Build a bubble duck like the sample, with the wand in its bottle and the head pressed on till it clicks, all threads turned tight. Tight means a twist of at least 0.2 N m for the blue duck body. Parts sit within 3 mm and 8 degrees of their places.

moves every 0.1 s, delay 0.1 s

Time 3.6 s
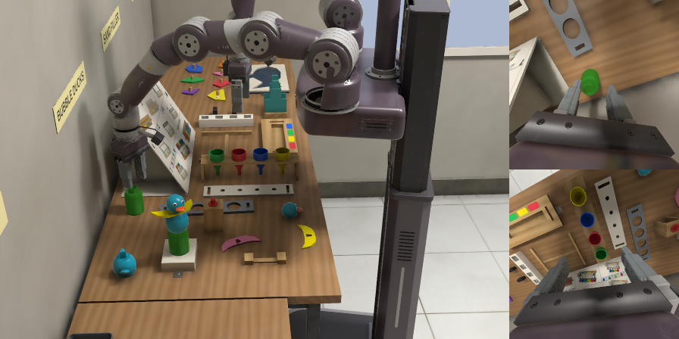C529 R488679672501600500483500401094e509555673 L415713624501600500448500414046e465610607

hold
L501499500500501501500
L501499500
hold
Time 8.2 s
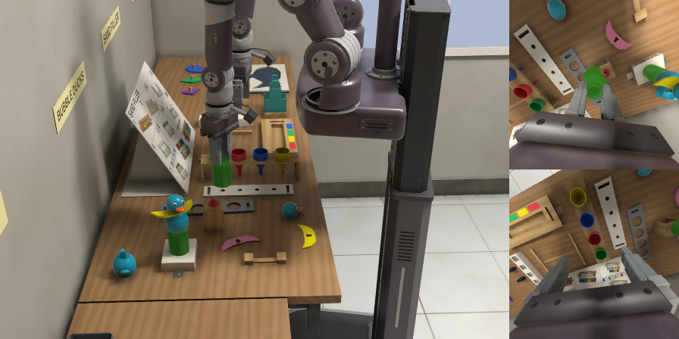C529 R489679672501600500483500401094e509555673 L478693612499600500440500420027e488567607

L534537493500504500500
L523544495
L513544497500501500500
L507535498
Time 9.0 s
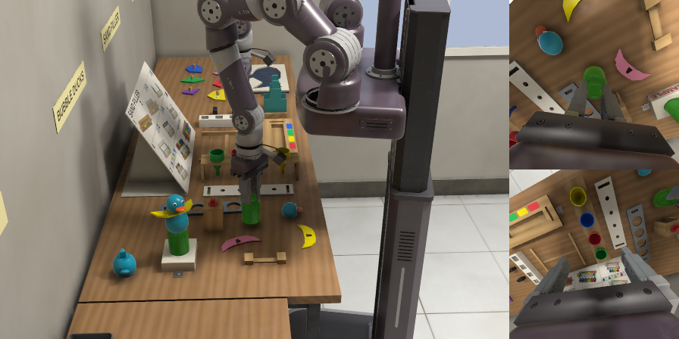C529 R489679672501600500483500401094e510555673 L493720609500600500436500423027e480594615

L500504500
hold
hold
hold
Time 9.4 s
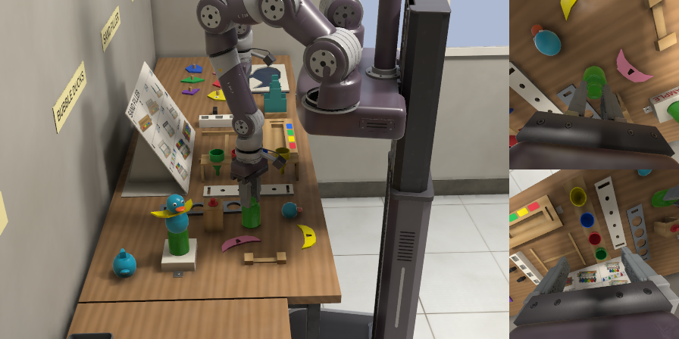C529 R489679672501600500483500401094e510555673 L493722609500600500436500423027e479597615

L501499500500500500519
hold
hold
hold
hold
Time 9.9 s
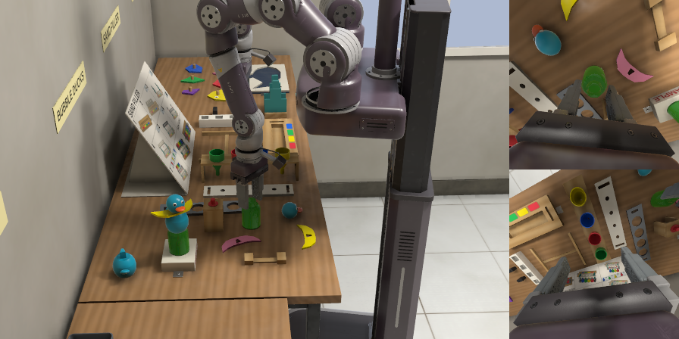C529 R489679672501600500483500401094e510555673 L493722609500600500436500423046e479597616

hold
L501493499
L500485499
L494475499500498501500
L486470498500496501500
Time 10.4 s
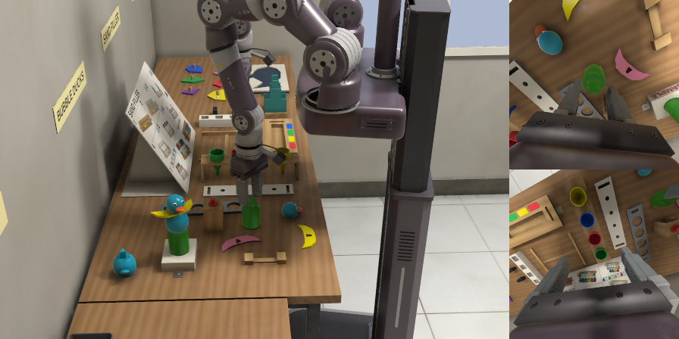C529 R488679672501600500483500401094e510555673 L493718608500600500436500423046e480594615

L471477497500493500500
L458489496500490499500
L453498495500490500500
L457502495500492500500
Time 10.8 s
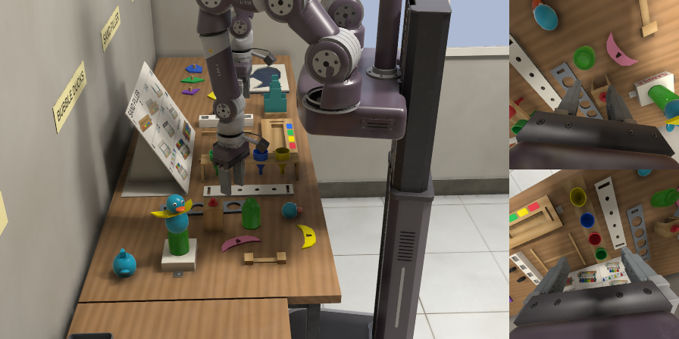C529 R489679672501600500483500401094e510556673 L479710607500600500445500417046e479583608

L471505497500495500500
L487508499
L497507500500499501500
hold
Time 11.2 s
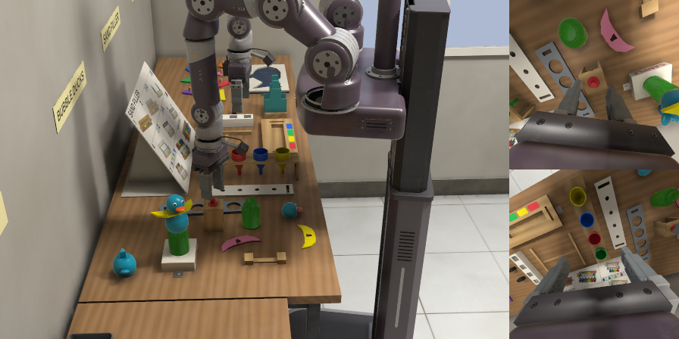C529 R488679672501600500483500401094e510555673 L469713606500600500450500413046e475586604

hold
hold
L501503501500500500484
L501508501
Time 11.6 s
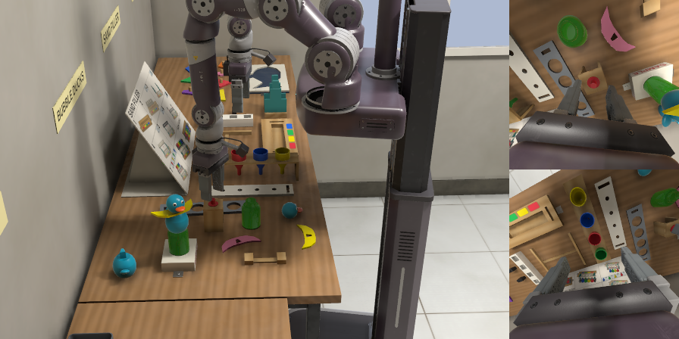C529 R489679672501600500483500401094e510555673 L469713606500600500450500413046e475587604

L501512500
L501513500
L501509500
hold
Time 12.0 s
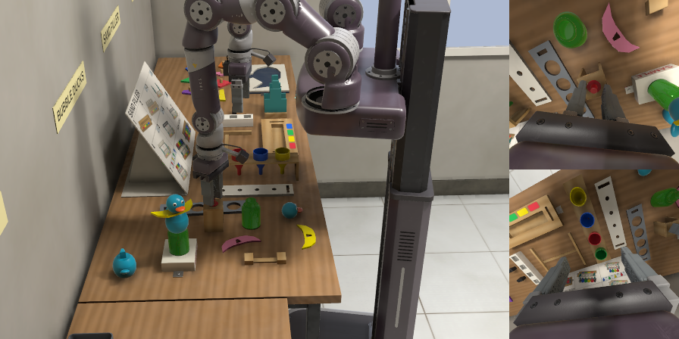C529 R488679672501600500483500401094e510555673 L469718606500600500450500413030e473591604

hold
hold
L501499500500501500470
hold
hold
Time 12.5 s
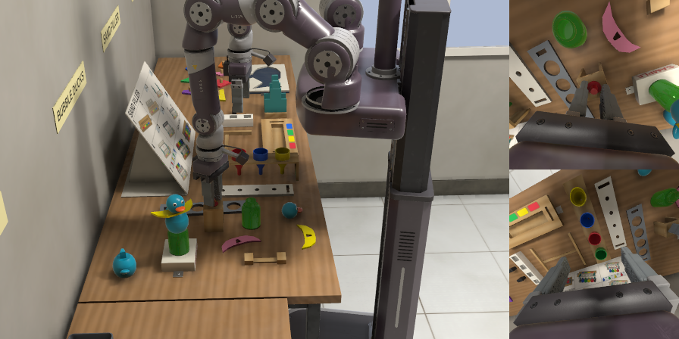C529 R489679672501600500483500401094e510555673 L469719606500600500450500413012e473592604

hold
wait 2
L501492499
L501484499
L501471500
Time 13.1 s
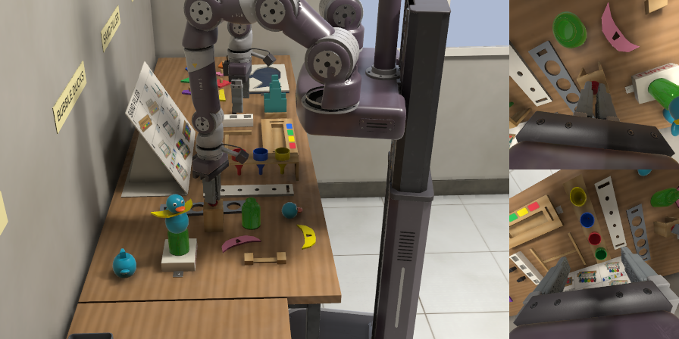C529 R488679672501600500483500401094e510555673 L468717606500600500450500414012e473591604

Re501500500 L502460500499500500500e510462499
L506454500
L513455501499502500500
L528471503499505500500
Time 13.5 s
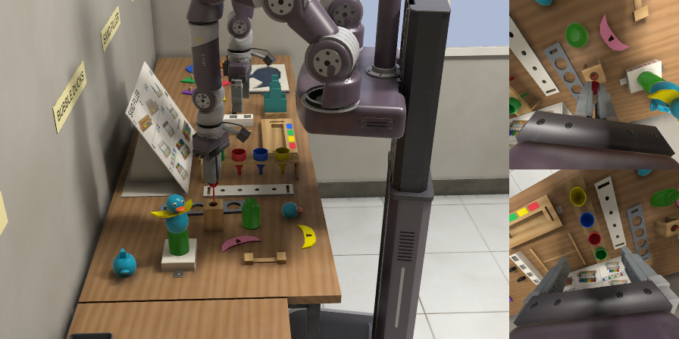C529 R488679672501600500483500401094e510555673 L470701606500600500449500414012e478576603

L544487504500507500500
L551498504499509500500
L547500503500510500500
L532504502500508499500
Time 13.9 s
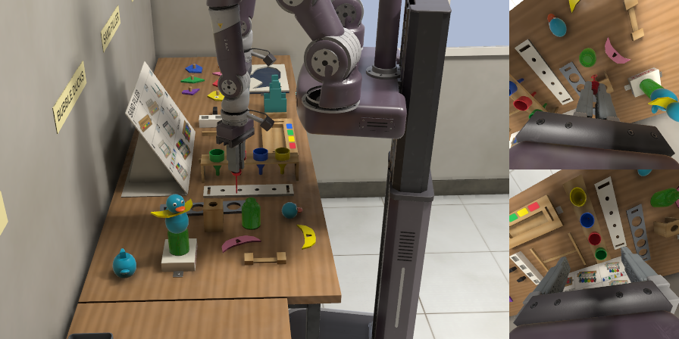C529 R489679672501600500483500401094e510556673 L487696608499600499440499420012e487569607

L518507501500504499500
L508506500
L503502500501501500500
hold
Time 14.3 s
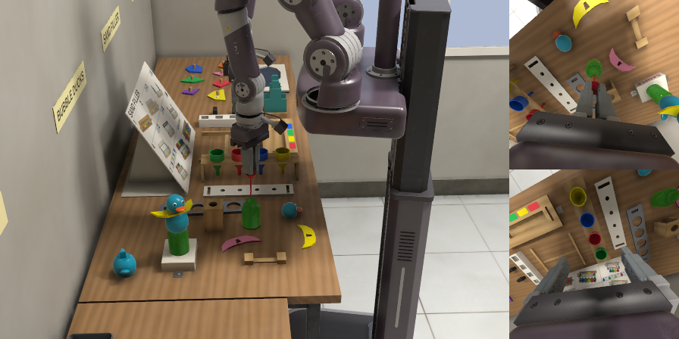C529 R488679672501600500483500401094e510556673 L494698608500600500436500423012e489571611

L501499499500500500500
hold
hold
hold
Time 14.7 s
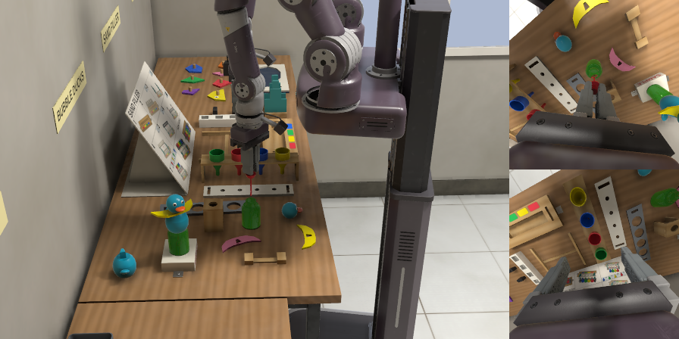C529 R489679672501600500483500401094e510556673 L494698608500600500436500423012e488571611

hold
L501500500
L501500501
hold
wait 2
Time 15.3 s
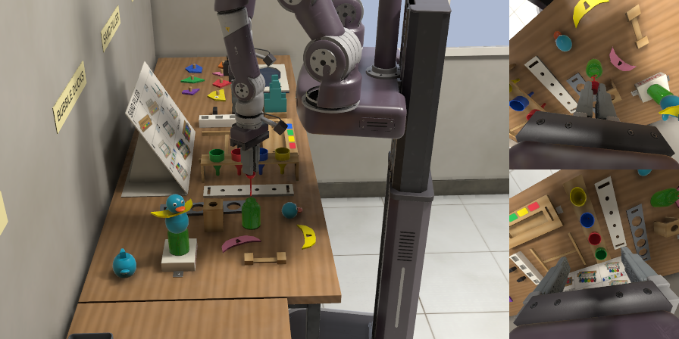C529 R489679672501600500483500401094e510556673 L494698609500600500436500423012e488571611

L500503499
L500508499
L500520500
L501531500
L501534500
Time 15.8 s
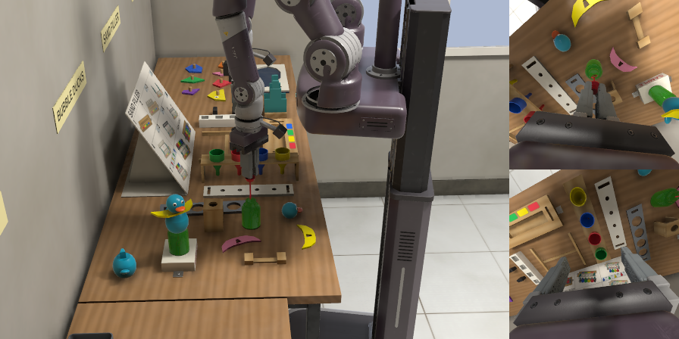C529 R489679672501600500483500401094e510556674 L493702608500600500436500423012e486576612

L501530500
L501523499
L501516499
L501507500
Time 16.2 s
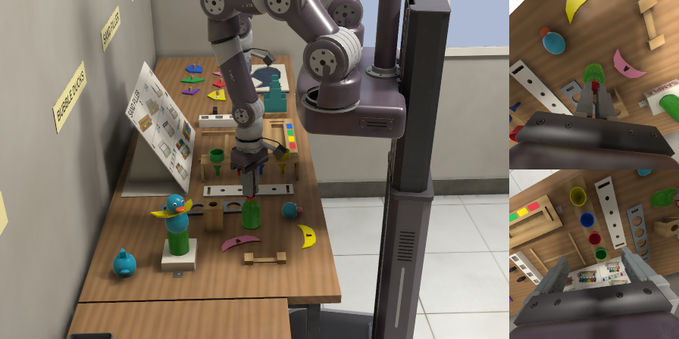C529 R488679672501600500483500401094e510556673 L493715608500600500436500423012e481590614

hold
hold
hold
L501500500500500500540
L501500500500500500540
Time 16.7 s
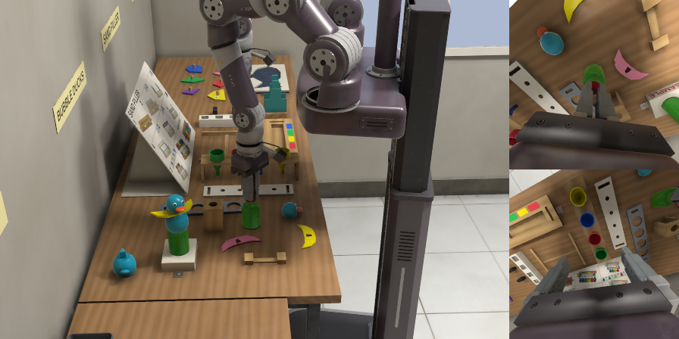C529 R489679672501600500483500401094e510556673 L493717608500600500436500423012e481592615

L501499499500500500540
L501499499500500500523
hold
hold
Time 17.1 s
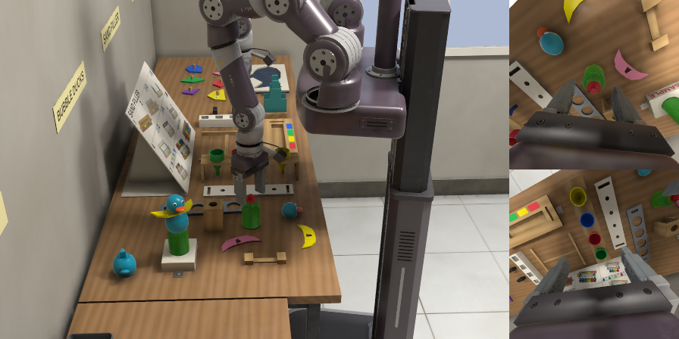C529 R489679672501600500483500401094e510556673 L493717608500600500436500423068e481592615

hold
hold
L500491500
L500481500
L498467498500499500500
